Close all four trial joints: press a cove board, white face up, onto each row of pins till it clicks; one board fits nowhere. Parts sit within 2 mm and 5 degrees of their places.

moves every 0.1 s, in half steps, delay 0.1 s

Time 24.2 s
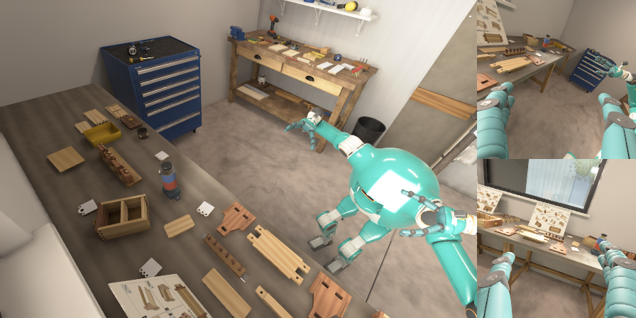C544 R586654455446506416419470550126t500425646i512574647m488574647e646699555 L658650354413529540530467589126t500575645i512426647m488426647e717694289

hold
R500496500 L500496500
R501488502e492500495 L501488502e506488501
R501478502e487498491 L503478501e508478502
R501470502e487486491 L503470501e509470504
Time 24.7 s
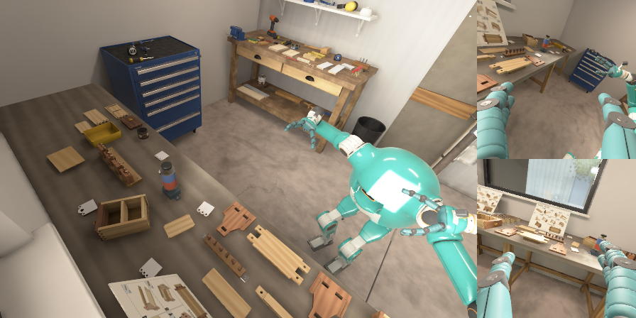C544 R586652456446506416419470550126t500425646i512574647m488574647e645698554 L658647355413529540530467589126t500575645i512426647m488426647e718691289

R500462500500500500500e488474493 L500462500e509464504
R502450499e487466494 L500452500e511452502
R502444499e484458494 L500444500498500501500e513444501
R500444500e487458494 L500444500e511444502
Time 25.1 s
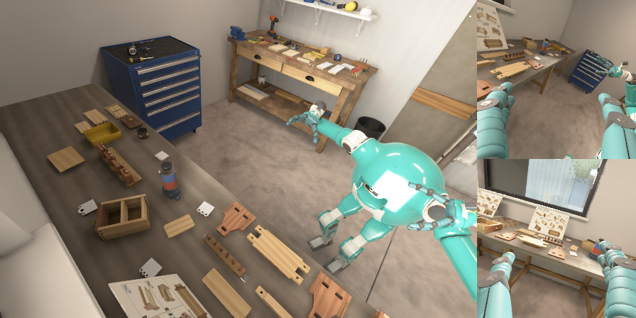C544 R587641456446506416419470550126t500425646i512574647m488574647e642691553 L658637355413529540530467590126t500575645i512426647m488426647e720681290

R500448500500500500500e490458495 L500448500e508448502
R500454500e495462496 L500452500e507456503
R500456500e498462497 L500456500501500502500e507458503
R501452502e496460498 L501452502e507456503
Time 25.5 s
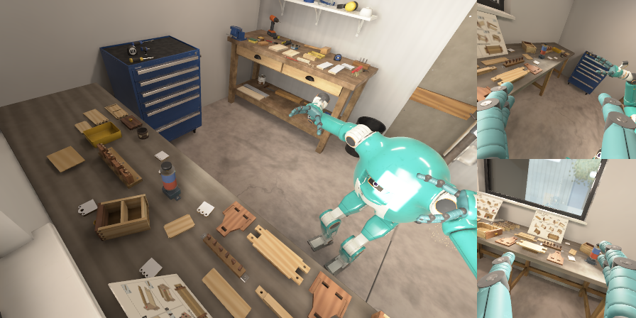C544 R587630456446506416419470550126t500425646i512574647m488574647e640682552 L658626355413529540530468590126t500575645i512426647m488426647e722670290

R501450502498500501500e496458498 L503452501e507452503
R500460500e499464498 L502460499e507460503
R500464500e499468498 L500464500e505464504
R503462501e499466498 L501462502e505464504
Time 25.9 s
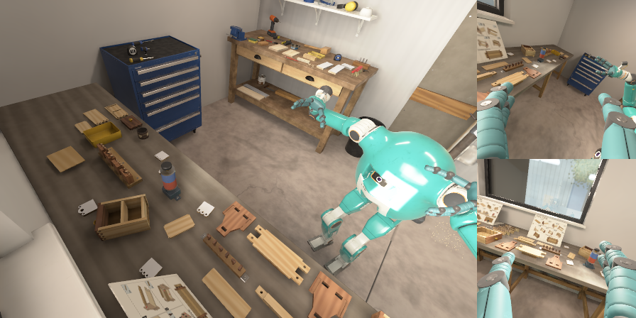C544 R587621456446505416419470550126t500425646i512574647m488574647e639674551 L658617355413528540531468589126t500575645i512426647m488426647e724661291

R503462501e501464497 L501462502e506464506
R501460502e502462499 L502460499e509462506
R500458500501500502500e502460499 L502458499498500501500e509460506
R500456500e502458499 L500456500e509458506
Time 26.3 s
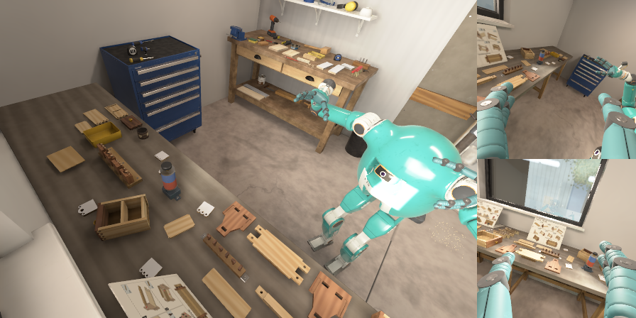C544 R587612456446505416419469550126t500425646i512574647m488574647e639666551 L659608355413528540531468590126t500575645i512426647m488426647e725653292

R501454502e504456500 L501456502e512458507
R501456502e507458500 L500458500e514460510
R500460500e507458500 L500458500e516462511
R499462498e510458501 L500460500e518462513
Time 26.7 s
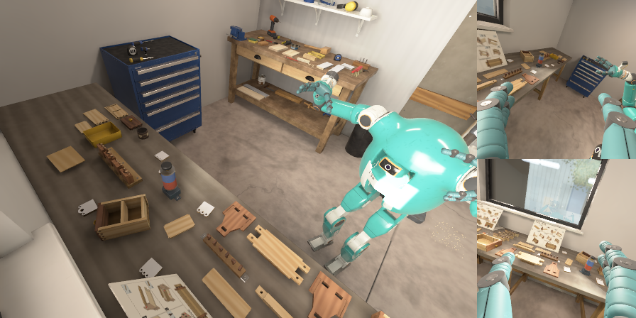C544 R587602456446504416419469550126t500425646i512574647m488574647e640656551 L659598355413528540531468590126t500575645i512426647m488426647e728643294

R497472499499500498500e513462501 L499470498e521472515
R496482498501500497500e514470500 L495482496502498499500e522480517
R495496496 L492494495502498496500e518488510
R493504497501500497500 L493502497e511494502
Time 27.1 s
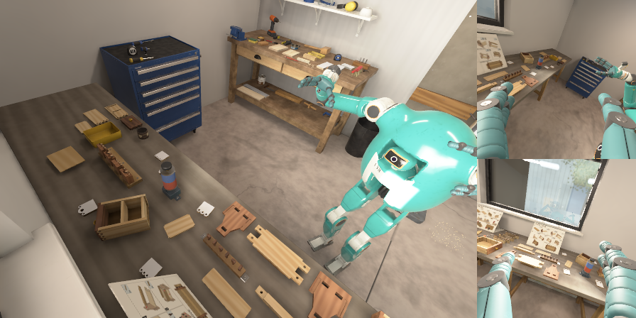C544 R587598455446505416419469550126t500425646i512574647m488574647e643650551 L658594355413529540530467590126t500575645i512426647m488426647e732639297

hold
hold
hold
hold
